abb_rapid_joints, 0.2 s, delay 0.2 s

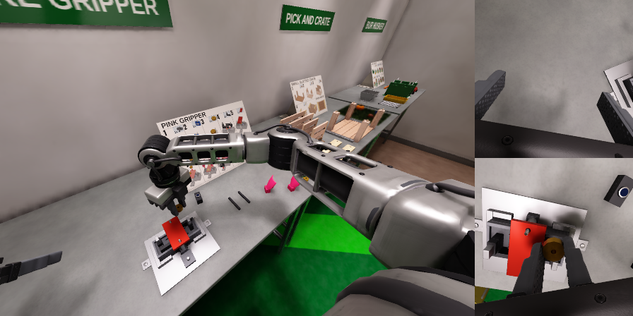R joints 77 11 -86 82 -103 90 31, 455 2 111, 0 0 -100, 63 -78 0, 23. L joints -2 57 6 132 -122 79 14, 410 296 176, 55 -20 -81, -34 -94 0, 110. Torso joints 439. Base. Camera 118 -37 525, 71 -34 -61, -43 -90 0
T_ROB_R: MoveAbsJ [76.5,11.5,-85.6,81.8,-103.3,89.8,31.1], vmax, fine, tool0;
T_ROB_R: g_MoveTo 23.1;
T_ROB_L: MoveAbsJ [-1.5,57.4,6.2,132.0,-121.8,79.2,13.6], vmax, fine, tool0;
T_ROB_L: g_MoveTo 110.0;
Set_torso [439.3];
Set_base [0.0,0.0,0.0];

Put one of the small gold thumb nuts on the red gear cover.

T_ROB_R: MoveAbsJ [75.8,5.8,-86.9,78.2,-103.9,88.9,28.7], vmax, fine, tool0;
T_ROB_R: g_MoveTo 13.1;
T_ROB_L: MoveAbsJ [-1.6,57.4,6.3,132.0,-121.8,79.2,13.6], vmax, fine, tool0;
